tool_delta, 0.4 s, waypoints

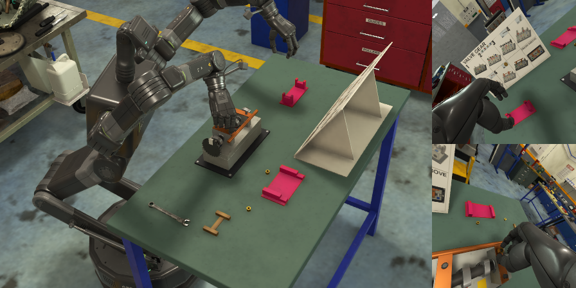R -39 1127 1336, -1 100 0, 29 0 -96, 6, tips 15 32 124, 16 61 125, 7 45 63, -10 42 56, -22 42 51. L 164 1057 1664, 0 100 0, -82 0 58, 46, tips 14 -16 125, 24 -76 125, 6 -77 125, -10 -40 66, -21 -39 59. Camera 2119, -5 67 74, 100 7 0

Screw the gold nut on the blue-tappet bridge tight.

R501501500500500393503t500498500i499503500m500499507r500498506l501497506 L499500500500500500501t500500499i500500500m500500500r500500499l500500500
